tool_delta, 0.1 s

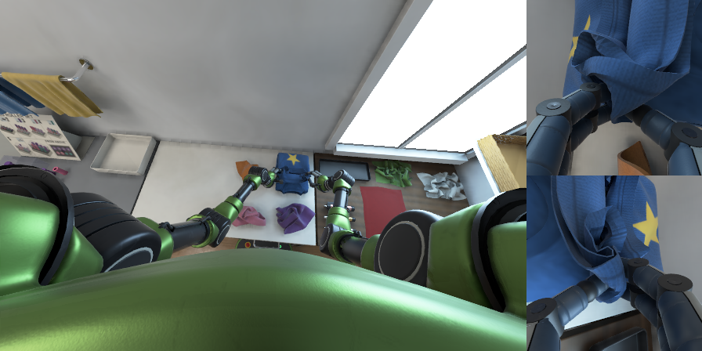R 264 940 417, -49 57 67, 2 -75 66, 0, tips 0 -10 144, 12 3 147, -12 3 146. L 93 947 439, 54 57 62, -3 75 -66, 0, tips 0 11 145, 12 -2 146, -12 -4 146. Base. Head 3 66. Camera 1820, 0 91 41, 100 0 0

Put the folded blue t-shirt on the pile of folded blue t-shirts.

R500493497494497497501t500522488i500480489m500482490 L501506498506498503500t500475486i500518489m500518490 B500500500
